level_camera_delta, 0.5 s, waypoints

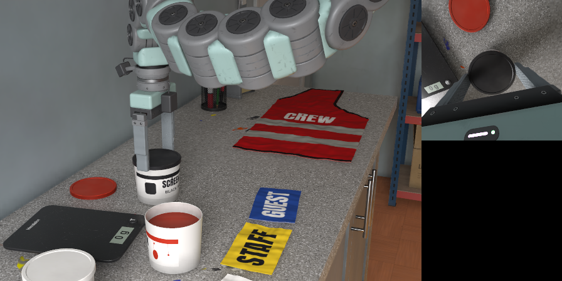R -114 445 1132, 0 100 0, 39 0 92, 100. Base. Camera 539, 0 34 94, 100 0 0

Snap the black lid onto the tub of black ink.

R500502499500500500490 B500500500
